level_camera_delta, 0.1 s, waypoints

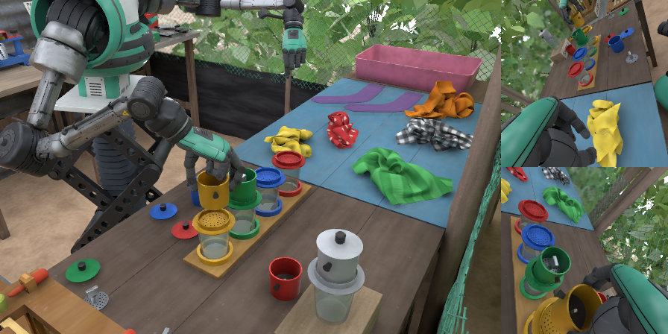R -80 453 710, 0 100 -1, 98 0 20, 57, tips 15 11 125, 24 83 125, 7 83 125, -10 42 56, -22 42 51. L 117 428 1338, 0 100 0, 6 0 100, 5, tips 15 -32 124, 15 -61 125, 6 -44 74, -10 -40 66, -21 -39 60. Base. Camera 649, -1 51 86, 100 1 0

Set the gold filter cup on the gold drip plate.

R497511500501497501486t500512499i499493500m500493499r500500500l500500500 L501500500500501500501t500500500i500499500m500500500r500500500l500500500 B500500500
